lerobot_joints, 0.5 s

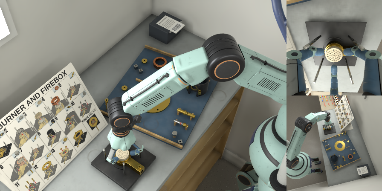R joints -45 46 79 -7 50 -102, 424 421 65, 2 -1 -100, -87 49 -2, 54, tips 0 -35 136, 30 17 136, -30 18 137. Torso joints 308. Base. Camera -48 901 1229, 39 -49 -78, -79 -61 0
{"j1.pos": -44.7, "j2.pos": 46.4, "j3.pos": 79.2, "j4.pos": -6.6, "j5.pos": 50.0, "j6.pos": -101.8, "grip.pos": 38, "thumb_x.pos": 0.0, "thumb_y.pos": -35.3, "thumb_z.pos": 136.2, "index_x.pos": 29.9, "index_y.pos": 17.2, "index_z.pos": 135.9, "middle_x.pos": -30.2, "middle_y.pos": 17.5, "middle_z.pos": 136.7, "t1.pos": 307.6, "forward.pos": 0.0, "left.pos": 0.0, "turn_left.pos": 0.0}

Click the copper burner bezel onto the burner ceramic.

{"j1.pos": -40.8, "j2.pos": 36.6, "j3.pos": 81.7, "j4.pos": -5.8, "j5.pos": 56.7, "j6.pos": -101.5, "grip.pos": 50, "thumb_x.pos": 0.0, "thumb_y.pos": -43.3, "thumb_z.pos": 146.2, "index_x.pos": 37.9, "index_y.pos": 22.2, "index_z.pos": 146.9, "middle_x.pos": -38.2, "middle_y.pos": 21.5, "middle_z.pos": 146.7, "t1.pos": 307.6, "forward.pos": 0.0, "left.pos": 0.0, "turn_left.pos": 0.0}
